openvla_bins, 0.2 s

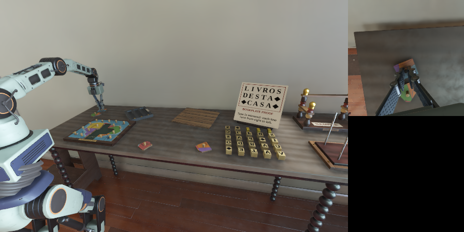R -590 -70 1335, 7 88 47, 100 -4 -7, 11. Base. Camera 488, -7 -91 -42

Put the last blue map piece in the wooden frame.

128 127 127 128 128 128 13 128 128 128
